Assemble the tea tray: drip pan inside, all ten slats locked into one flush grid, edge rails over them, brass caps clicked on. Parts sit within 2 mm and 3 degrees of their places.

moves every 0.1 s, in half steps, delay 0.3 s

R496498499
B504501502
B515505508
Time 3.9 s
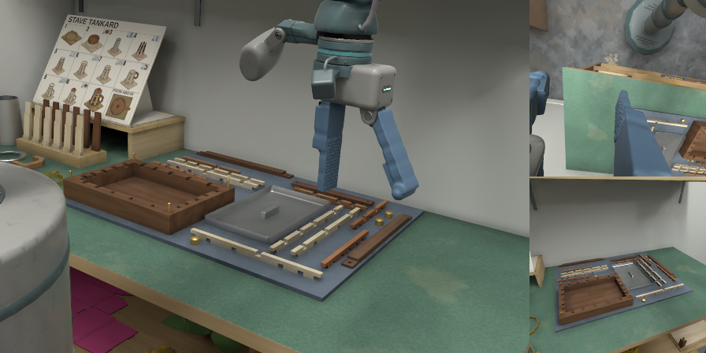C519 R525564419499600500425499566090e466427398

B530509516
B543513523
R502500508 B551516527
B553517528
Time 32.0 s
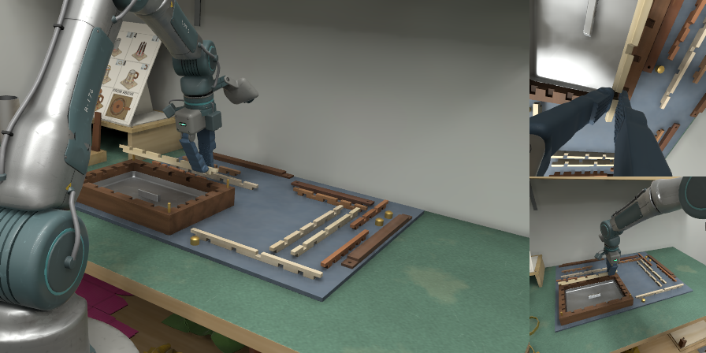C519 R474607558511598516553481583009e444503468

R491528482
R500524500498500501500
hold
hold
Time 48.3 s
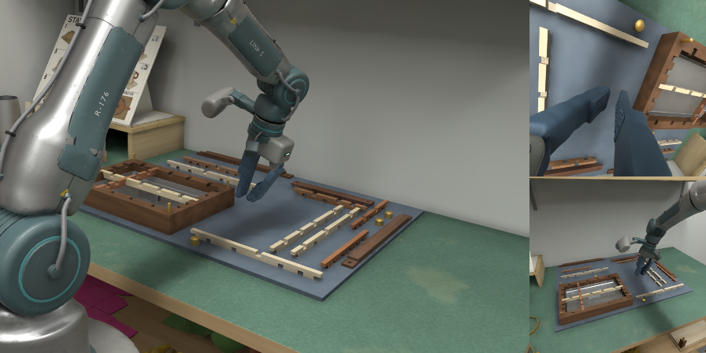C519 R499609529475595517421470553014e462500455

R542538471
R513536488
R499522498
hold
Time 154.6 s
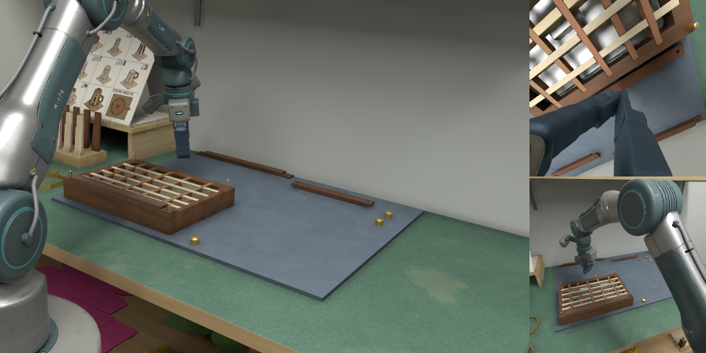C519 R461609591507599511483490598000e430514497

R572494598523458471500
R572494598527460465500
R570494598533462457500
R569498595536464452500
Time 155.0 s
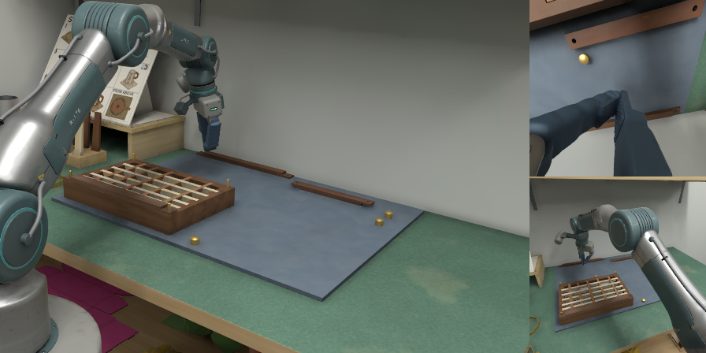C519 R476609611514597521451489586000e436530509

R562510584534470451500
R551522569531476456500
R529532544523484471500
R512530521514492483500
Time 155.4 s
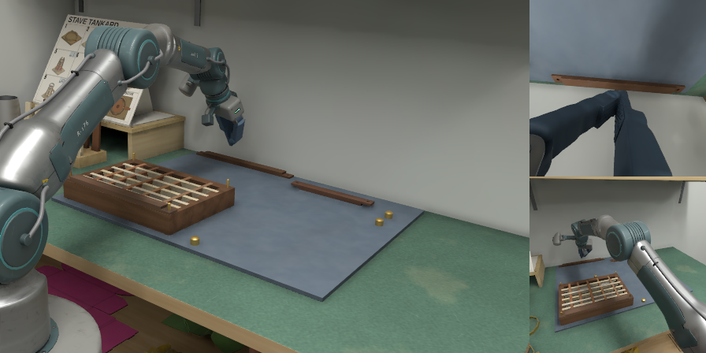C519 R491609632531584545426491566000e439539514

R502516506
R498504501
hold
hold
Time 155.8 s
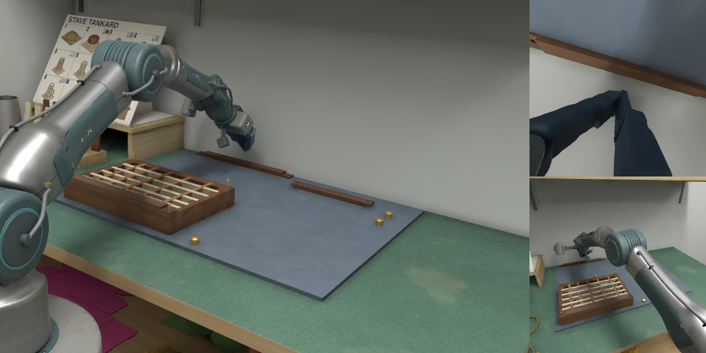C519 R499616643541568561417500556000e440545517

hold
hold
R500496494
hold
hold
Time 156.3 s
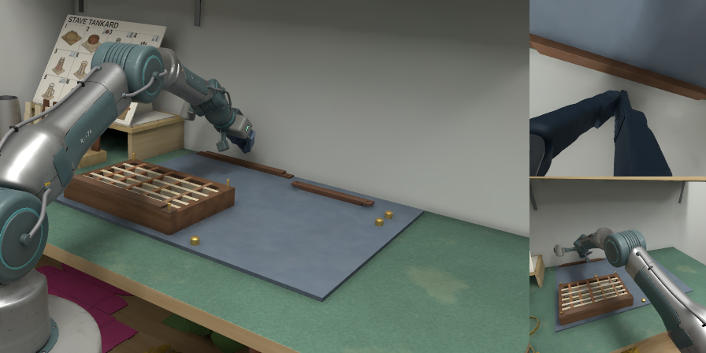C519 R499617643542566562417500556000e440546517

hold
R502504501
R506510507
R511516509
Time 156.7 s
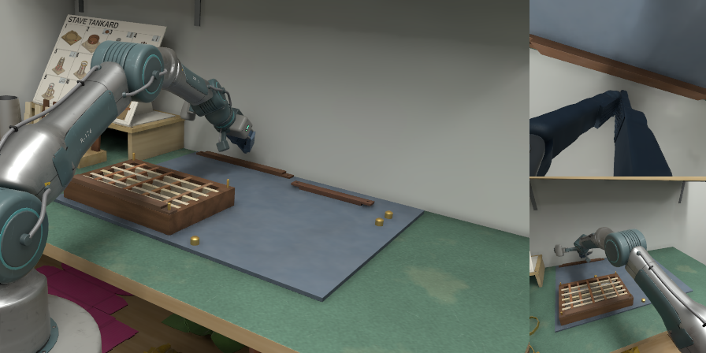C519 R499617643542566562417500556000e440545517

R510514507
R505514503
R500514500
R499510498
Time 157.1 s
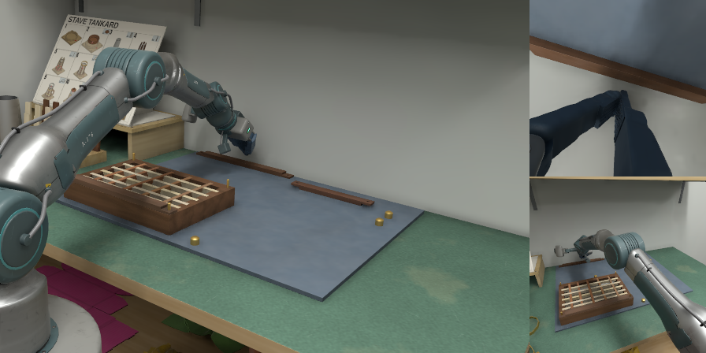C519 R500619645542567562417500556000e441549518

R499508496
R498504492
R497500490
R495496489
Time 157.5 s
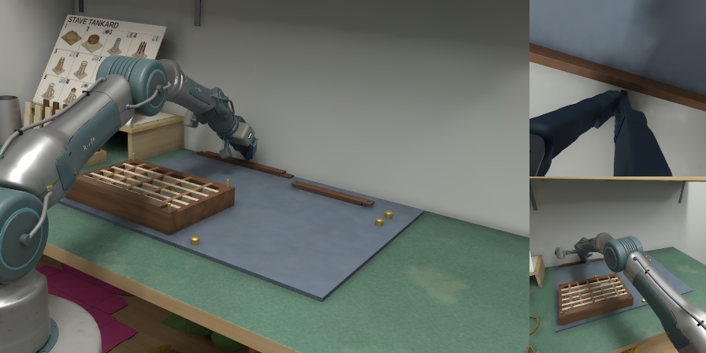C519 R501622645542567562417500556000e442552519

R491498484
R484498473
R477498465
R473498458
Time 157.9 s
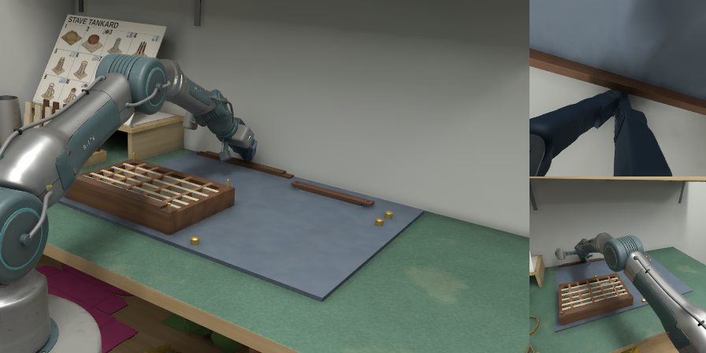C519 R500623644542566562417500556000e441551519

R472496452
R469496449
R469498449
R470500453
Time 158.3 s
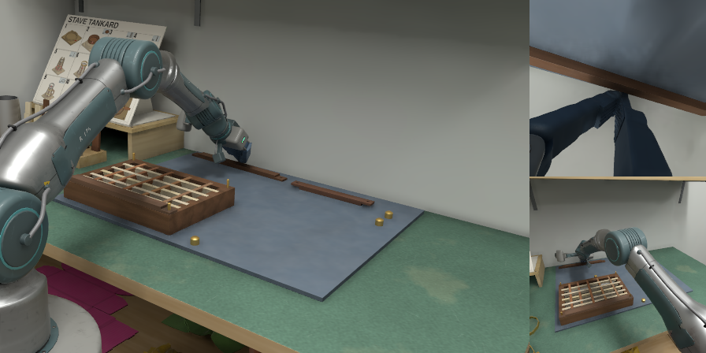C519 R496623638542566562417500556000e439542515

R474500460
R481498470
R488498481
R497498488
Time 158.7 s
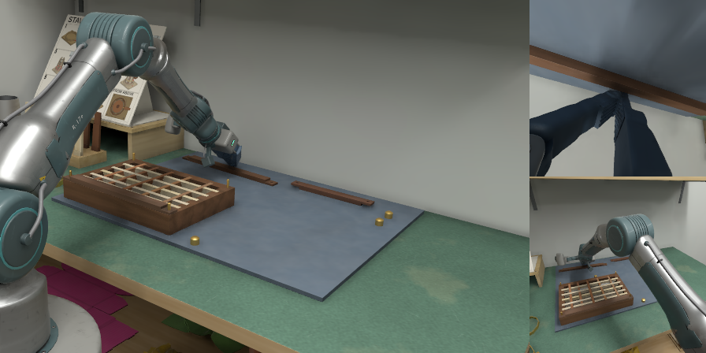C519 R490623629542566562417500556000e436532510

R501496498
R504486499
R501478498
hold
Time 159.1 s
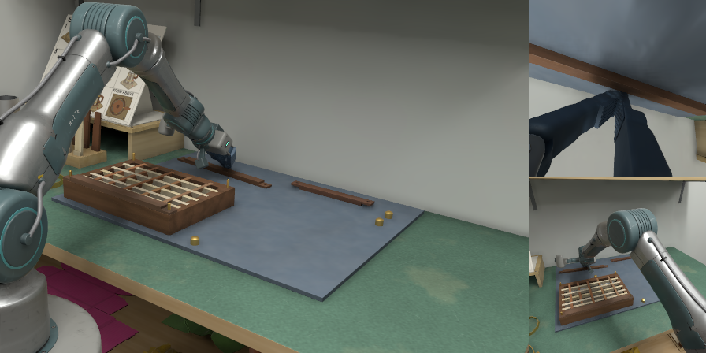C519 R487623625542566562417500556000e434529508

R499492496
hold
hold
R501484496501500502500
